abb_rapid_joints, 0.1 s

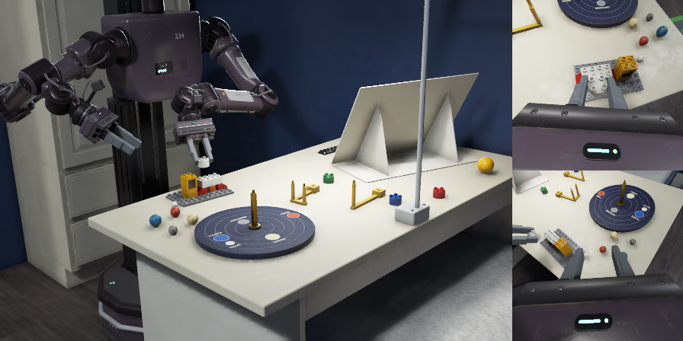R joints -9 65 31 101 -71 13 -127, 515 -401 181, 62 53 -58, 65 -76 0, 45. L joints 44 7 -73 103 -16 -79 -105, 483 -163 87, 72 -27 -64, -36 -93 0, 30. Torso joints 623. Base. Camera 1848 -1189 604, -71 63 -31, 67 74 -3
T_ROB_R: MoveAbsJ [-8.9,65.4,31.0,100.8,-70.8,13.1,-126.7], vmax, fine, tool0;
T_ROB_R: g_MoveTo 44.8;
T_ROB_L: MoveAbsJ [44.4,7.5,-73.3,103.2,-16.0,-79.1,-104.7], vmax, fine, tool0;
T_ROB_L: g_MoveTo 30.4;
Set_torso [623.2];
Set_base [0.0,0.0,0.0];

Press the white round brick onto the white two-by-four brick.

T_ROB_R: MoveAbsJ [-9.0,65.4,31.0,100.8,-70.8,13.1,-126.7], vmax, fine, tool0;
T_ROB_L: MoveAbsJ [44.2,7.6,-73.0,103.3,-15.7,-79.0,-105.0], vmax, fine, tool0;
T_ROB_L: g_MoveTo 0.3;
Set_base [0.1,-0.1,0.0];
